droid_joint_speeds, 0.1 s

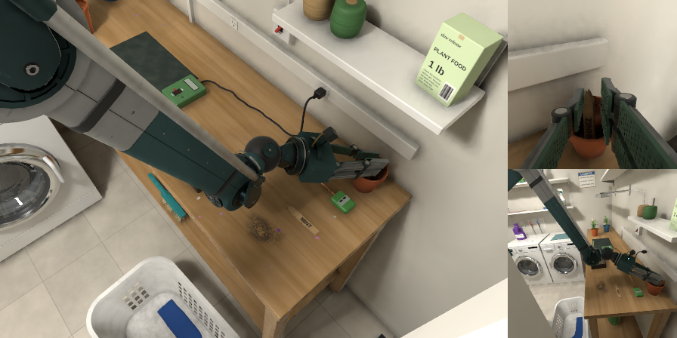R joints -50 61 155 -59 40 -115, 848 730 116, 91 24 -33, 26 -97 0, 26. Torso joints 339. Camera 591 160 896, -4 56 -83, 100 8 0

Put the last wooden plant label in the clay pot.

[-0.09, -0.24, -0.04, 0.09, 0.29, 0.05, 0.78, 0.000]
